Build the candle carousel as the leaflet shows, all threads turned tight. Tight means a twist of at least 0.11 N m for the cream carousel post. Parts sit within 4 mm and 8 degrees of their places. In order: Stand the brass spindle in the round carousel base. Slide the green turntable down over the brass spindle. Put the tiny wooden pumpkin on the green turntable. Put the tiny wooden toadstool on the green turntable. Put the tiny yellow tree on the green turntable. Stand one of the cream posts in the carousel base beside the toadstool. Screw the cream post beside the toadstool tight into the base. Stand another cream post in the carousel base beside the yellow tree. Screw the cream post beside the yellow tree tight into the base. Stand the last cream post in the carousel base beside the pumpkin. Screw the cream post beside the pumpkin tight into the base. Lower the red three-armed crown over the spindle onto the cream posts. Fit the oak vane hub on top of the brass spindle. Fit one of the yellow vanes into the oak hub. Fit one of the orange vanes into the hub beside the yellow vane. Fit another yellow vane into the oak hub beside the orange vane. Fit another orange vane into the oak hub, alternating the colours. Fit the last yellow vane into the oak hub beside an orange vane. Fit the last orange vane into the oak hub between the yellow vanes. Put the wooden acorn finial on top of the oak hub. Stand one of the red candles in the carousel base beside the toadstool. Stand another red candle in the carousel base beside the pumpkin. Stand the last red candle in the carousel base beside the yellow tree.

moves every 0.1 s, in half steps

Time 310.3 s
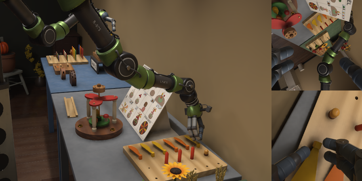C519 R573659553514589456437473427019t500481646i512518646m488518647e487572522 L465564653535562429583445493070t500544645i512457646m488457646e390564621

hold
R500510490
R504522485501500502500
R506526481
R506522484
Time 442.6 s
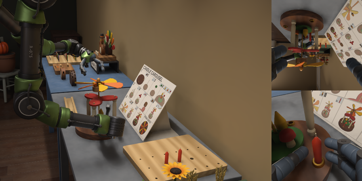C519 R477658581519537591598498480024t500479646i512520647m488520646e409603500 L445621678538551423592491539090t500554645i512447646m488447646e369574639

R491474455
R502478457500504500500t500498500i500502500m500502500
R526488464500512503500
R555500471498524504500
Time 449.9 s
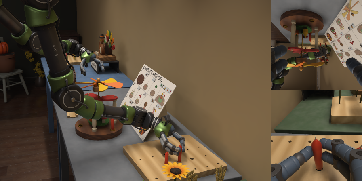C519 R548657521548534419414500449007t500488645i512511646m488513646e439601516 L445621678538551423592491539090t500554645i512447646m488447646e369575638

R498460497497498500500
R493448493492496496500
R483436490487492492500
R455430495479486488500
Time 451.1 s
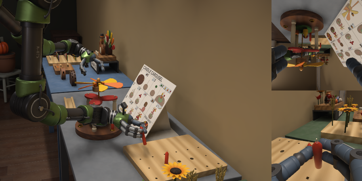C519 R508644531570510430430495429007t500488645i512511646m488513646e413603492 L444621678538551423592491539090t500554645i512447646m488447646e369574639

R378542524502490503500
R380542523503492505500
R380542523503494505500
R380540528502498506500
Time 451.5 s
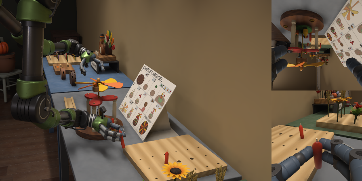C519 R486652535574513434434495425007t500488645i512511646m488513646e416602485 L444621678538551423592491539090t500554645i512447646m488447646e369574639

R382536534502500506500
R383528545503502508500
R385520556503502508500
R390510567505502507500
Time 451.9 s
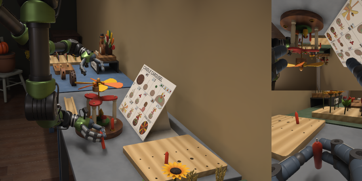C519 R466656544574517435435493425007t500488645i512511647m488513646e423603491 L445621678538551423592491539090t500554645i512447646m488447646e369574639

R396502575505502507500
R403494585506504508500
R409488593507504510500
R419482601509504509500
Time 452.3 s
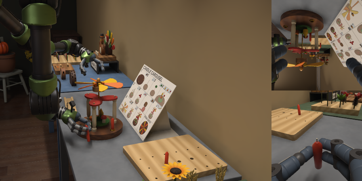C519 R449656559572523434434493425007t500488645i512511647m488513646e421604507 L444621678538551423592491539090t500554645i512447646m488447646e369574639

R428476604510502508500
R441472607511502505500
R452470609512500504500
R466474604514500502500
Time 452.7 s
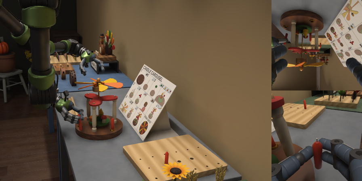C519 R439651579571529436434496425007t500488645i512511647m488513646e415601525 L444621678538551423592491539090t500554645i512447646m488447646e369574639

R479480595514500502500t500511496m500488495
R489494576511500502500
R497508556508500501500
R502512530
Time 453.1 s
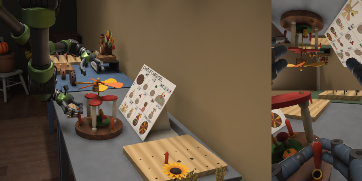C519 R436651593571533437434500425007t500488645i512511646m488513646e410597539 L444621678538551423592491539090t500554645i512447646m488447646e369574638

hold
hold
hold
hold
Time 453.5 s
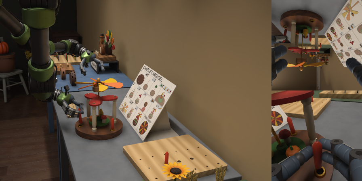C519 R437651594571534438434500425007t500488645i512511646m488513646e410596541 L444621678538551423592491539090t500554645i512447646m488447646e369575638

hold
R502498496506500515500
R505496494510500525500
R505496494510500522500
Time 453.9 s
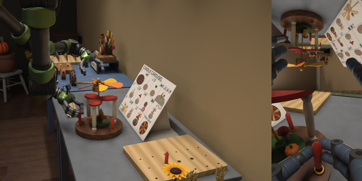C519 R437651594567542439434497425007t500488645i512511646m488513646e411597537 L444621678538551423592491539090t500554645i512447646m488447646e369574638

R504496495505500511500
R502498496
hold
hold
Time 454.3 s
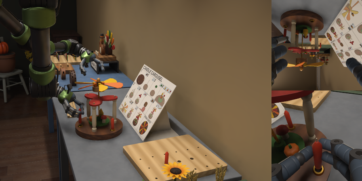C519 R437651593566545440434496425007t500488645i512511646m488513646e412598535 L444621678538551423592491539090t500554645i512447646m488447646e369574639

R499500498
R500504497
R500508497
R500512497
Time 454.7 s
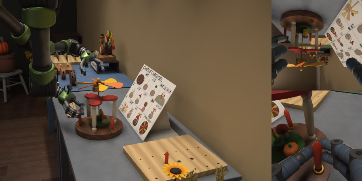C519 R437652593566545440434496425007t500488645i512511646m488513646e412598535 L444621678538551423592491539090t500554645i512447646m488447646e369574638

R500512497
R500512497
R500512497
R500512497
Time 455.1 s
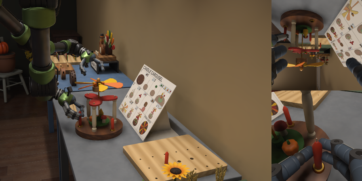C519 R437655593566545440434496425007t500488645i512511646m488513646e412598536 L444621678538551423592491539090t500554645i512447646m488447646e369574638

R500512497501500502500
R500514497
R500514497
R500514497
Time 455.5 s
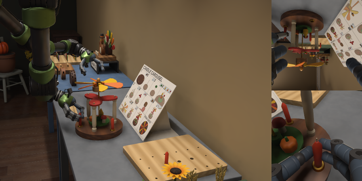C519 R437657593566545440434495425007t500488645i512511646m488513646e412598537 L444621678538551423592491539090t500554645i512447646m488447646e369574639

R500514497
R500516497
R500514497
R500510497
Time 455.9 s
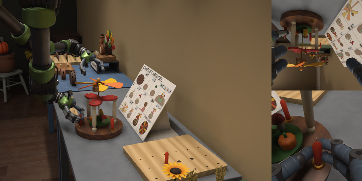C519 R437659593566545440434495425006t500488645i512511646m488513646e412597538 L444621678538551423592491539090t500554645i512447646m488447646e369574639

R500498497
R500498497
hold
hold
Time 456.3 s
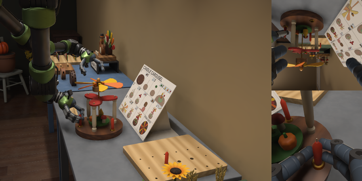C519 R437659593565545440434495425006t500488645i512511646m488513646e412597538 L444621678538551423592491539090t500554645i512447646m488447646e369574639

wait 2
Rt500509497i500492497
Rt500504499i500496499m500495498
Rt500499500i500501500m500501500
Rt500498500i500502500m500502500
Rt500497500i500503500m500503500
Rt500496500i500504500m500504500
Rt500493500i500508500m500507500
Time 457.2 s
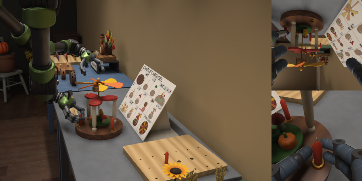C519 R437659593565546440434495425015t500484645i512514647m488517646e412597538 L444621678538551423592491539090t500554645i512447646m488447646e369574639

Rm500504500
hold
hold
hold
R492492506
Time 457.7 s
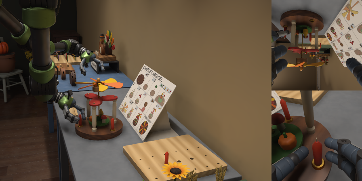C519 R437659593566545440434495425024t500479645i512521647m488520646e412597538 L444621678538551423592491539090t500554645i512447646m488447646e369574638

R481480515
R471472525
R468468527t500498500i500501500m500502500
R462462534
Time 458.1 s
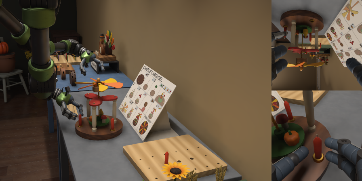C519 R433655597566546440434496425025t500478645i512521647m488521646e410595542 L444621678538551423592491539090t500554645i512447646m488447646e369574638

R458452541500496497500
R458438556500490493500
R461422566498484487500
R473410570498478480500
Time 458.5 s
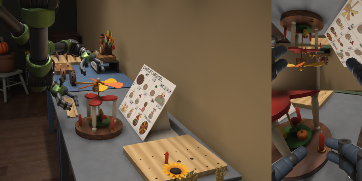C519 R426645607570543443438498422028t500477645i512521647m488522646e405591549 L444621678538551423592491539090t500554645i512447646m488447646e369574638

R489404571498472472500
R507400563497472468500
R526398555496474463500
R548398537495482462500
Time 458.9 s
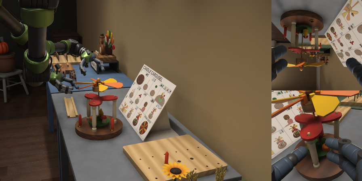C519 R426627620585527455452506413028t500477645i512521647m488522646e402589552 L444621678538551423592491539090t500554645i512447646m488447646e369575638

R564402521495490462500
R580408500496500466500
R591416483497508471500
R600430465498516477500
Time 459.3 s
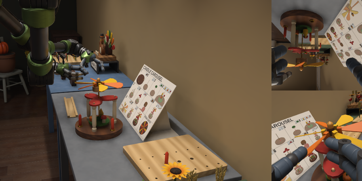C519 R440610622590508457456514411028t500477645i512521647m488522646e407591549 L444621678538551423592491539090t500554645i512447646m488447646e369575638

R602440451500522483500
R603452438501526487500
R603460431501528492500
R601470425502530496500
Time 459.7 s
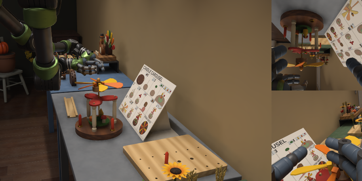C519 R458600612583501444445518419028t500477645i512521647m488522646e415595544 L444621678538551423592491539090t500554645i512447646m488447646e369575638

R598476420504532499500
R594482415505532504500
R594488410506532505500
R591492407507532507500
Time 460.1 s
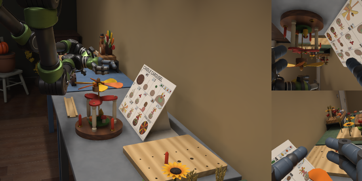C519 R475597597570504428429519432028t500477645i512521647m488522646e422598538 L444621678538551423592491539090t500554645i512447646m488447646e369575638

R587496405510532508500
R585500402511532509500
R584502400511532509500
R581506400510532510500
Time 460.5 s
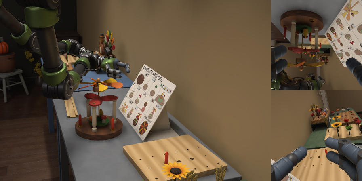C519 R491597580553512416416519449028t500477645i512521647m488522646e428599533 L444621678538551423592491539090t500554645i512447646m488447646e369575638

R580508398510530510500
R580510398511528509500
R580510398511526509500
R580512398511524509500
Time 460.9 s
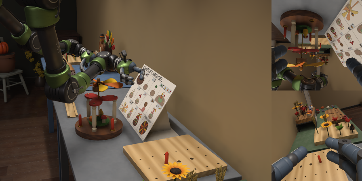C519 R505599562536521409407516467028t500477645i512521647m488522646e432600528 L444621678538551423592491539090t500554645i512447646m488447646e369575638

R580514398510522508500
R582512401509518506500
R583510403505514504500
R585508404502512503500
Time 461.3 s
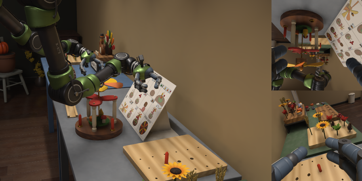C519 R519601544523527406403513480028t500477645i512521647m488522646e437600525 L444621678538551423592491539090t500554645i512447646m488447646e369575638

R583504403498508501500
R577494405494508499500
R566484405492506499500
R544482427492504499500
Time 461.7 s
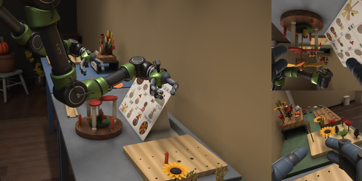C519 R534601527517525405402512486028t500477645i512521647m488522646e441600521 L445621678538551423592491539090t500554645i512447646m488447646e369575638

R521488461
R505494487
hold
hold
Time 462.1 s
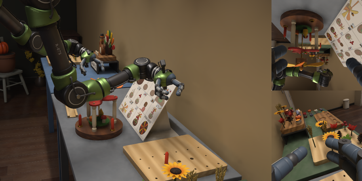C519 R536599522516523404402512486028t500477645i512521647m488522646e442600520 L445621678538551423592491539090t500554645i512447646m488447646e369575638

hold
hold
R499500498
R499508498e504508502 L498506497e502504503
R499520498e504520502 L498520497e502516503
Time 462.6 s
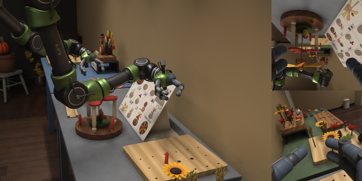C519 R536600522517523404402512486028t500477645i512521647m488522646e442601520 L444622678538551423592491539090t500554645i512447646m488447646e369575638

R499536498e504536502 L499536498e503532505
R499548498e504546502 L499548498e503540505
R499560498e502550503 L499560498e506542508
R499558498e502550503 L499556498e505542507
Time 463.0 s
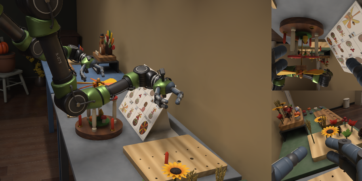C519 R536610522517522404402512486028t500477645i512521647m488522646e442608520 L445632678538551423592491539090t500554645i512447646m488447646e369582639

R499556498e502550503 L499554498e505542507
R499550498e504550502 L498550497e502546503
R499550498e504550502 L498550497e502546503
R499548498e504550502 L498548497e502546503
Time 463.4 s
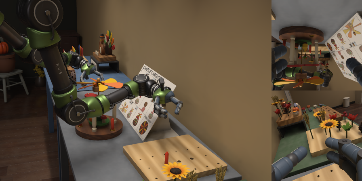C519 R536619522517522404402512486028t500477645i512521647m488522646e442617520 L444641678538551423592491539090t500554645i512447646m488447646e370591639

R499548498e504548502 L499546498e502546503
R499548498e504548502 L499548498e502546503
R499548498e504550502 L499548498e502546503
R499550498e504550502 L498548497e502548503
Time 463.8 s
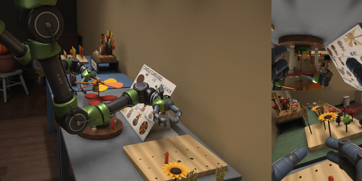C519 R536628522517522404402512486028t500477645i512521647m488522646e442626520 L445650678538551423592491539090t500554645i512447646m488447646e370600639

R499548498e504550502 L498546497e502548503
R499546498e504550502 L498544497e501548502
R498536497e505548504 L499536498e500550500
R498522497e504534502 L499522498e500536500
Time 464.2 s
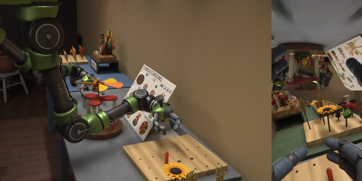C519 R536636522517523404402512486028t500477645i512521647m488522646e442636520 L444658678538551423592491539090t500554645i512447646m488447646e369609639

hold
hold
hold
hold
hold
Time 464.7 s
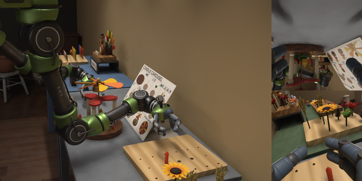C519 R536637522517523404402512486028t500477645i512521647m488522646e442638520 L444659678538551423592491539090t500554645i512447646m488447646e369612638

R495528503506500505500
R491556509510500510500
R489578512510500515500
R489582512509498516500
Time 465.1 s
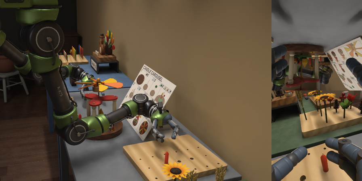C519 R535647523515528405401506486028t500477645i512521647m488522646e441638520 L444659678538551423592491539090t500554645i512447646m488447646e369612639

R489576508510498515500
R490564502512498514500
R493540500
R496518498505500504500
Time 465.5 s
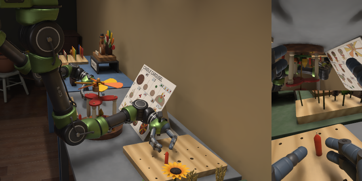C519 R534657524514534407401500485028t500477645i512521647m488522646e441638520 L444659678538551423592491539090t500554645i512447646m488447646e369612639

hold
hold
R499500498
R499500496
R501508484
